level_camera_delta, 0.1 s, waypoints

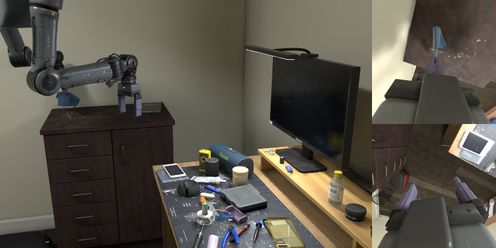R -248 402 1563, 0 100 0, 73 0 -68, 94. L -728 435 2183, 13 99 6, 40 0 -91, 2. Base. Camera 550, 0 28 96, 100 2 0

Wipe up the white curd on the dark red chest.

R500500500 L499496501500500500498 B500500500
